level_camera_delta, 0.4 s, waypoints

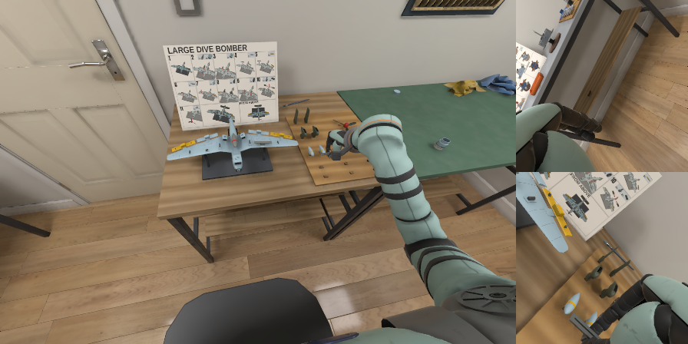R 241 419 396, 4 99 9, -15 -9 98, 0, tips 12 30 105, 14 47 106, 6 37 53. L -560 435 -103, 5 98 -21, 100 -4 3, 81, tips 13 10 103, 18 -89 104, 3 -90 105. Base. Camera 1338, 2 80 60, 100 -3 0

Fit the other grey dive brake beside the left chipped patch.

R359468496500500497500t501511496i501490496m500500500 L500500500500500500500 B500500500
